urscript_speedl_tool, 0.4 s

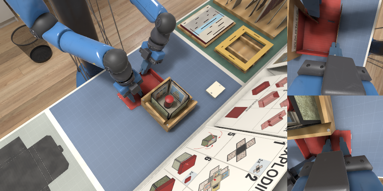R -40 665 333, 22 97 -4, -73 14 -67, 30. L -6 667 457, -36 88 -30, -65 -1 76, 1. Base. Camera 694, -1 89 45, 100 1 0

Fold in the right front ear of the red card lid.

speedl(in_tool([-0.124, 0.053, -0.075, 0.00, 0.00, 0.00]), a=5) # right
rq_move(174) # right
speedl(in_tool([0.000, 0.000, 0.000, 0.00, 0.00, 0.00]), a=5) # left
rq_move(254) # left
set_base([0.000, 0.000, 0.000])
